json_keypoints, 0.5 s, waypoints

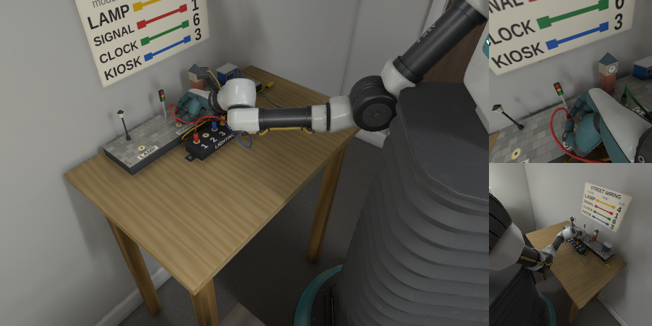R 666 -249 51, 72 29 -63, 38 -93 -1, 1, tips 18 35 107, 18 57 108, 7 45 63, -10 43 55, -22 42 51. Base. Camera 362 514 633, 11 -72 -69, -99 -14 -1
{"arm": {"points": [580.0, -284.2, 126.6, 662.0, -239.0, 50.9, 670.0, -258.8, 50.8], "thumb": [18.0, 34.8, 106.5], "index": [18.4, 57.1, 108.3], "middle": [6.8, 45.1, 62.9], "ring": [-10.2, 43.5, 55.5], "little": [-22.0, 42.0, 50.6]}, "base": [0.0, 0.0, 0.000]}

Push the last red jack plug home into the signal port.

{"arm": {"points": [578.7, -283.7, 119.8, 660.3, -239.9, 42.8, 667.8, -258.4, 42.9], "thumb": [22.0, 63.3, 85.0], "index": [25.4, 31.1, 86.2], "middle": [6.8, 45.1, 63.0], "ring": [-10.4, 43.7, 55.2], "little": [-21.4, 41.1, 51.1]}, "base": [0.0, 0.1, 0.000]}
